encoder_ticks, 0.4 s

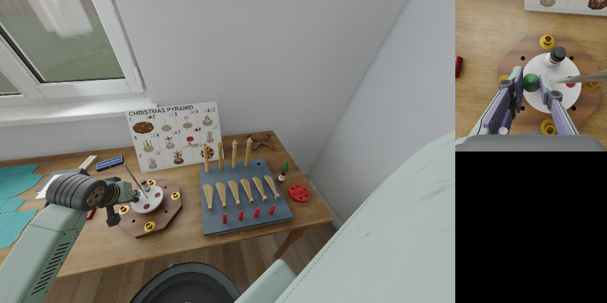R joints -83 72 74 136 108 88 150, 662 73 109, 48 -14 -86, -29 -96 0, 24. Torso joints 603. Base. Head -35 43. Camera 224 -47 598, 60 -42 -68, -57 -82 0
1108,2863,2894,3591,3282,3049,3755,24,603,0,0,2048,1654,2537

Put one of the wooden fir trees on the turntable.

1101,2855,2912,3593,3298,3042,3758,15,603,0,0,2048,1654,2537
